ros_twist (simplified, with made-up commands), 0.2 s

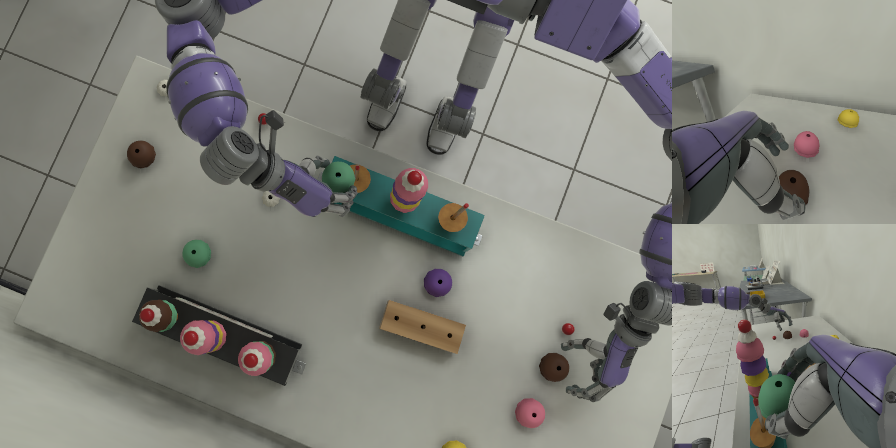R 467 -79 1015, -50 29 -82, 50 86 0, 50, tips 15 14 124, 24 79 125, 6 79 125, -10 43 55. L 607 466 813, 28 -50 -82, -87 -50 1, 65, tips 15 -7 125, 24 -87 125, 6 -88 125, -10 -40 66. Base. Camera 695 16 2256, -12 -5 -99, -37 93 0

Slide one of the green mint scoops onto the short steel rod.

right_twist: {linear: {x: -0.003, y: 0.001, z: 0.000}, angular: {x: 0.00, y: 0.00, z: 0.00}}
right_gripper: {position: 0.036}
right_thumb: {thumb_x: 0.000, thumb_y: 0.000, thumb_z: 0.000}
right_index: {index_x: 0.000, index_y: 0.000, index_z: 0.000}
right_middle: {middle_x: 0.000, middle_y: 0.000, middle_z: 0.000}
right_ring: {ring_x: 0.000, ring_y: 0.000, ring_z: 0.000}
left_twist: {linear: {x: 0.000, y: 0.000, z: 0.000}, angular: {x: 0.00, y: 0.00, z: 0.00}}
left_gripper: {position: 0.066}
left_thumb: {thumb_x: 0.000, thumb_y: 0.000, thumb_z: 0.000}
left_index: {index_x: 0.000, index_y: 0.000, index_z: 0.000}
left_middle: {middle_x: 0.000, middle_y: 0.000, middle_z: 0.000}
left_ring: {ring_x: 0.000, ring_y: 0.000, ring_z: 0.000}
cmd_vel: {linear: {x: 0.000, y: 0.000}, angular: {z: 0.00}}
